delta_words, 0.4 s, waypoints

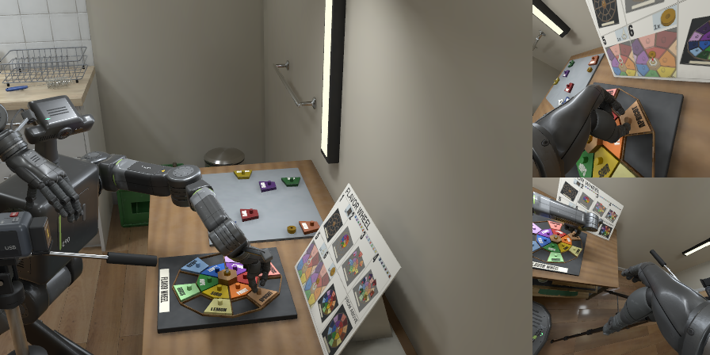R -461 604 1129, -1 100 1, 96 1 -27, 96, tips 15 -12 123, 21 106 124, 4 106 125, -13 107 122, -28 104 102. L -31 942 1319, 0 100 0, -56 0 -83, 9, tips 15 -30 124, 15 -64 126, 7 -44 68, -10 -41 60, -22 -40 55. Base. Camera 997, -1 43 90, 100 1 0

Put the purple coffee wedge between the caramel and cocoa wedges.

R away 1t500500500 L right 7 up 14 away 159 ccw 5 open 8t500505500i500495500m499500506r500501505l500500503 B500500500
